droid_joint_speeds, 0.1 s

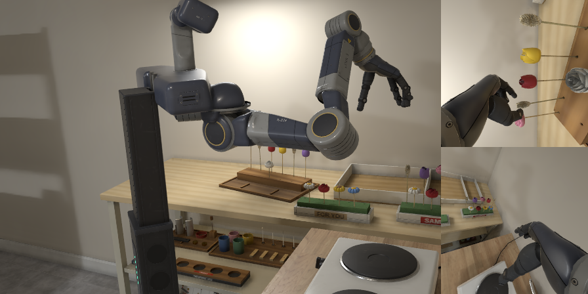R joints 55 96 -41 94 73 -109 34, 486 -293 495, 1 1 -100, 100 -8 1, 96, tips 15 -12 123, 21 106 124, 4 106 125, -13 107 122, -28 104 102. L joints 73 91 -121 76 22 -46 47, 508 646 191, -8 74 -67, -98 -19 -9, 16, tips 15 -25 124, 15 -69 126, 6 -44 74, -10 -40 66, -22 -39 59. Torso joints 706. Base. Camera -286 -1393 743, 27 93 -25, 95 -30 -7

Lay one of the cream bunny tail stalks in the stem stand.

[0.00, 0.00, 0.00, 0.00, 0.00, 0.00, 0.00, 0.00, 0.000, 0.000, 0.000, 0.000, 0.000, 0.000, 0.000, 0.000, 0.000, 0.000, 0.000, 0.000, 0.000, 0.000, 0.000, 0.25, -0.09, -0.02, 0.00, -0.39, 0.56, -0.02, 0.83, 0.000, 0.000, 0.000, 0.000, 0.000, 0.000, 0.000, 0.000, 0.000, 0.000, 0.000, 0.000, 0.000, 0.000, 0.000, 0.000, 0.000, 0.000, 0.00]
